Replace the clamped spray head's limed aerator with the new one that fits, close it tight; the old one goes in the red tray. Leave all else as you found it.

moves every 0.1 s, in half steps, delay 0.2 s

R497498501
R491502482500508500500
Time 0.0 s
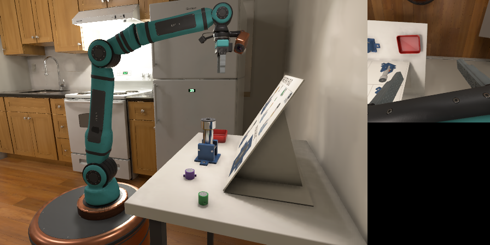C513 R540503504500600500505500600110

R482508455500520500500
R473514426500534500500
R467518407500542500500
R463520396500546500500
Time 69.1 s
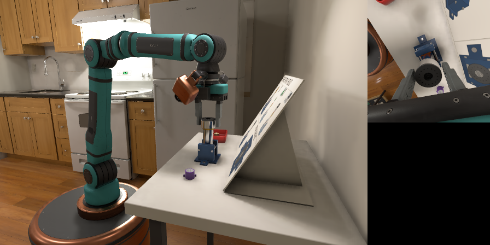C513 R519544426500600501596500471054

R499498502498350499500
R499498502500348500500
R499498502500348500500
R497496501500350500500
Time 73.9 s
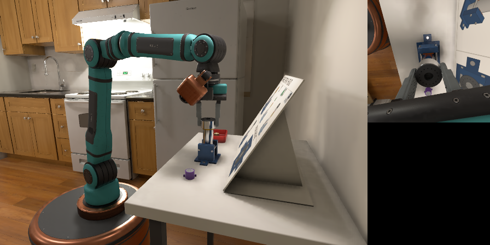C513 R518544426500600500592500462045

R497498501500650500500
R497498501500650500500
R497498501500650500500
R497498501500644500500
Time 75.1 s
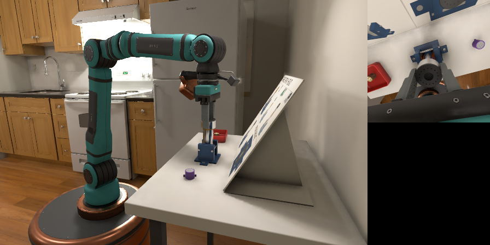C513 R518544426500600500459500409045

hold
hold
R498496504500492500500
R496496503500458500500
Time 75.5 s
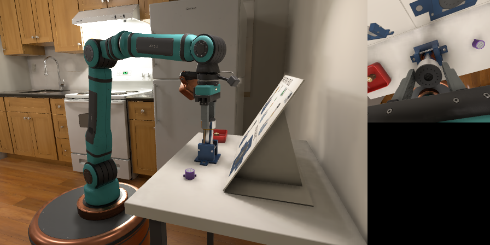C513 R519544426500600500459500409054

R497496501500416500500
R497498501500386500500
R499498502500370500500
R499498502498364499500
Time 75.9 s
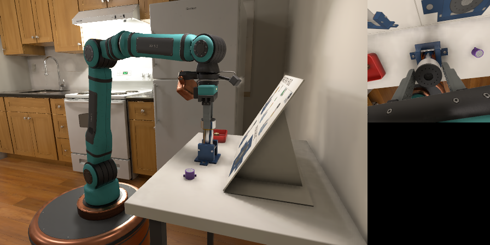C513 R518544426500600501492501400054

R498496504498360499500
R498496504498360499500
R498496504498360499500
R497498501500362500500
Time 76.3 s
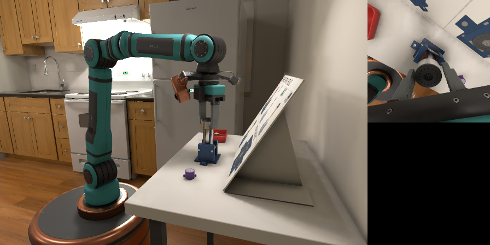C513 R518544426500600500563500422054

R497498501500362500500
R497498501500362500500
R499496502498360499500
R498496504498360499500
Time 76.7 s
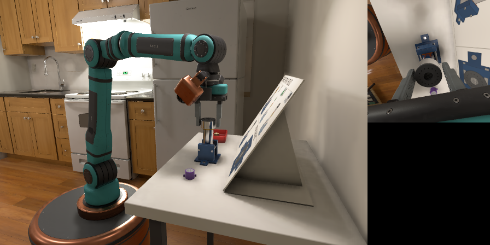C513 R518544426500600501597500477054

R498496504498360499500
R496496503500362500500
R497498501500362500500
R497498501501362498500
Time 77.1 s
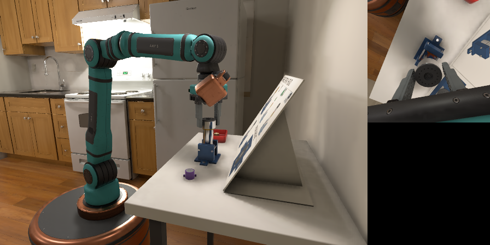C513 R518544426500600500581500559054

R499498502501360498500
R499496502501360498500
R499496502500360500500
R499496502500360500500
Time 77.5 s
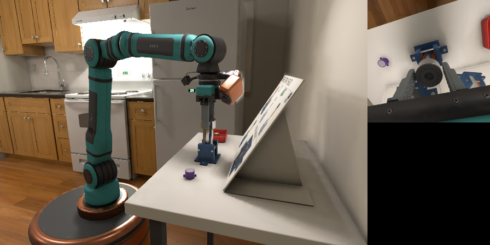C513 R518544426500600500518500598054

R497496501500368500500
R496496503500404500500
R496498503500444500500
hold
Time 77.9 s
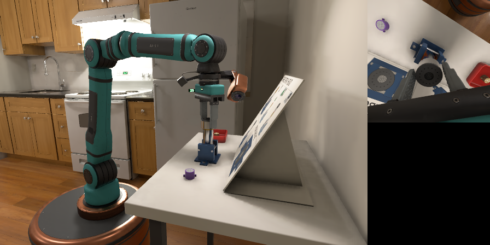C513 R518544426500600500450500587054

R499498502501492498460
R499496502501498498460
R499496502500500500460
R499496502500500500490
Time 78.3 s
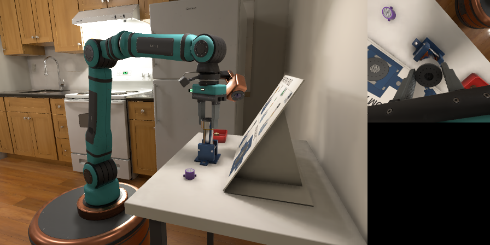C513 R518544426500600500441500581045

R499496502500508500490
R499496502500546500490
R499496502500590500500
R499496502500624500500
R499496502500642500500
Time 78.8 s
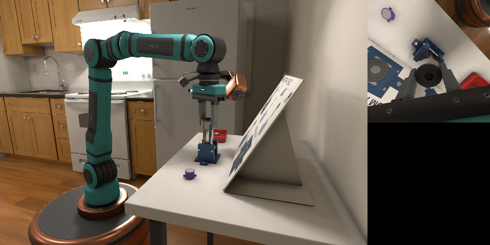C513 R518544426500600500446500584045

R499496502500648500500
R499496502500650500500
R499496502500652500500
R499496502500652500500
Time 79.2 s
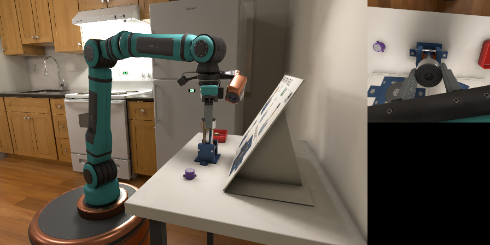C513 R518544426500600500524500597045

R499496502500652500500
R499496502500652500500
R499496502500652500500
R499496502500652500500
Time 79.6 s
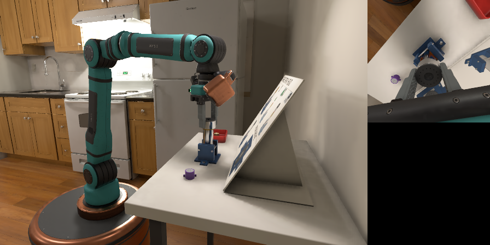C513 R518544426500600500587500549045

R499496502500652500500
R499496502500652500500
R499496502500652500500
R499496502500652500500
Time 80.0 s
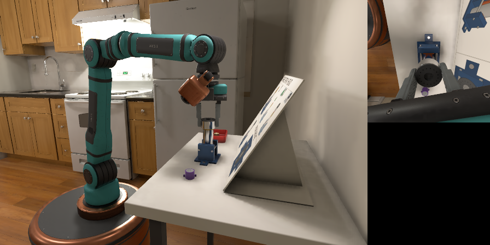C513 R518544426500600500598500479045

R499496502500652500500
R499496502500652500500
R499496502500650500500
R499496502500644500500
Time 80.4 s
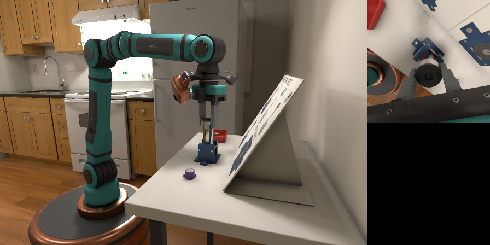C513 R518544426500600500542500409045

R499496502500606500500
hold
hold
hold
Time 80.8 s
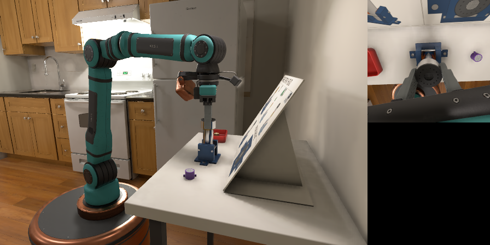C513 R518544426500600500475500403045

hold
hold
R497496501500508500521
hold
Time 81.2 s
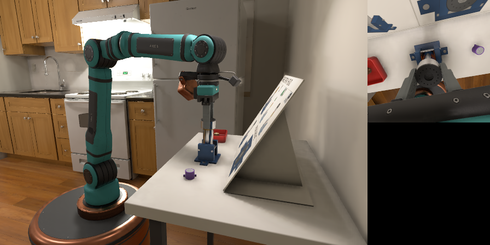C513 R518544426500600500470500405045

hold
hold
R499496502
R498482504
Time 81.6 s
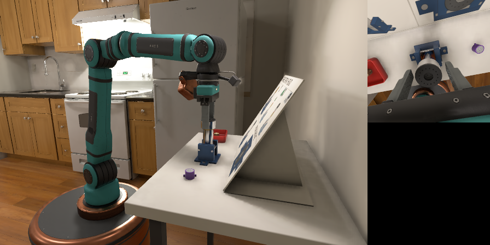C513 R518544426500600500467500406066

R498464504500500500513
R496436504
R489414508500500500531
R475402519
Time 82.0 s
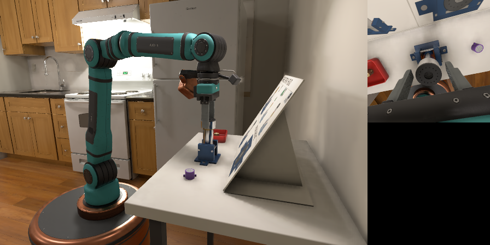C513 R519542426500600500467500406069

R460402529500500500510
R452416536
R451436538
R463458528
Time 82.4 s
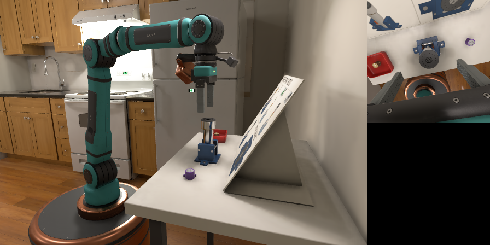C513 R515527429500600500467500406109

hold
hold
hold
hold
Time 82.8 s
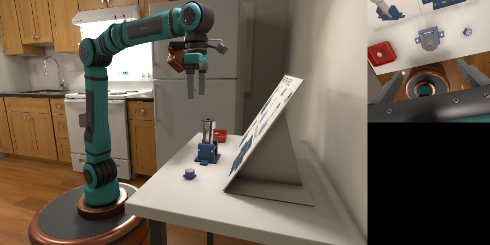C513 R510521433500600500467500406109

hold
hold
hold
hold
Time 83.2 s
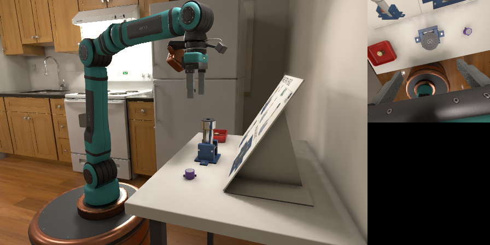C513 R509520433500600500467500406109

hold
hold
hold
hold
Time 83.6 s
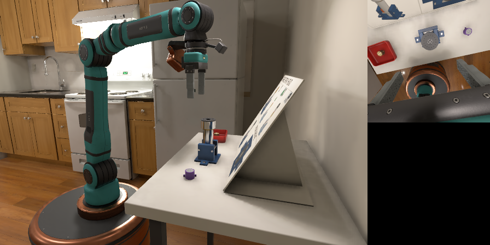C513 R509520433500600500467500406109

done
